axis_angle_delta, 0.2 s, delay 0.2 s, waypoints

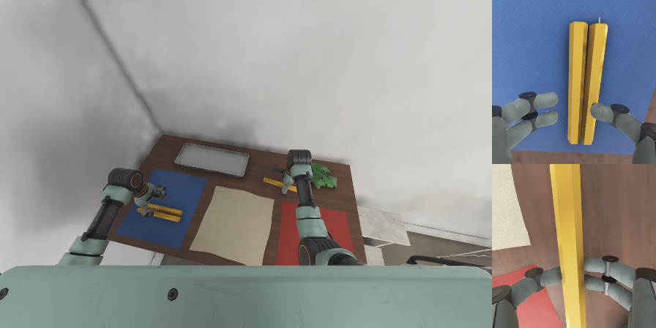R 502 -180 838, 1 4 -100, 94 -35 0, 20, tips 0 -21 129, 12 16 131, -12 16 130. L 402 394 856, 0 0 -100, -97 23 0, 36, tips 0 27 130, 12 -26 131, -12 -26 131. Base. Head 0 55. Camera 143 9 1558, 56 0 -83, 0 -100 1

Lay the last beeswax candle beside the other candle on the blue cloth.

right position: 0.0 0.0 0.0; rotation: 0.75 -0.66 0.00 0.7; gripper: 0.6; thumb: 0.0 0.2 -0.1; index: 0.0 -0.2 -0.1; middle: 0.0 -0.2 -0.1
left position: 0.0 0.0 0.6; rotation: 0.55 -0.14 0.82 0.1; gripper: 3.6; thumb: 0.0 0.0 0.0; index: 0.0 0.0 0.0; middle: 0.0 0.0 0.0
base: 0.0 0.0 0.0
head: 0.1 0.0
